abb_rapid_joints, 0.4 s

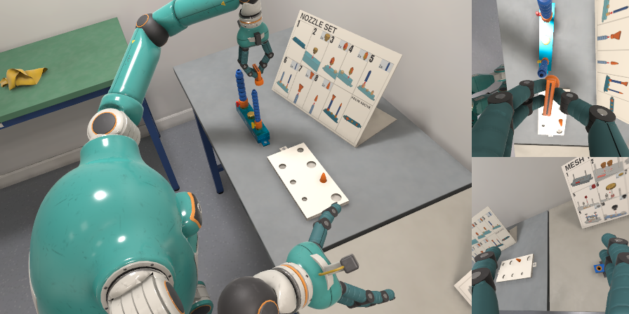R joints 25 79 51 139 -90 88 -26, 387 -320 329, 83 25 -50, 2 -91 -42, 126, tips 0 -75 146, 12 74 147, -12 74 147. L joints 116 81 -73 88 -71 107 37, 488 329 259, 0 0 -100, 100 0 0, 3, tips 0 10 144, 12 -10 146, -12 -12 146. Torso joints 449. Base. Camera 175 -558 885, 15 68 -72, 92 -36 -14
T_ROB_R: MoveAbsJ [24.8,79.0,50.8,138.9,-90.0,88.5,-26.0], vmax, fine, tool0;
T_ROB_R: g_MoveTo 126.1;
T_ROB_R: Set_thumb [0.0,-74.9,145.6];
T_ROB_R: Set_index [11.5,73.6,146.7];
T_ROB_R: Set_middle [-11.5,73.6,146.7];
T_ROB_L: MoveAbsJ [116.1,80.8,-73.1,88.1,-71.0,106.8,36.6], vmax, fine, tool0;
T_ROB_L: g_MoveTo 3.3;
T_ROB_L: Set_thumb [0.0,9.7,144.4];
T_ROB_L: Set_index [11.5,-10.0,146.5];
T_ROB_L: Set_middle [-11.5,-11.6,145.9];
Set_torso [448.9];
Set_base [0.0,0.0,0.0];

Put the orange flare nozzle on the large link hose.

T_ROB_L: MoveAbsJ [111.9,89.6,-72.3,83.2,-74.4,108.1,21.9], vmax, fine, tool0;
T_ROB_L: g_MoveTo 0.0;
T_ROB_L: Set_thumb [0.0,-19.5,126.6];
T_ROB_L: Set_index [11.5,16.0,132.5];
T_ROB_L: Set_middle [-11.5,11.8,133.6];
Set_base [0.2,-0.1,0.0];
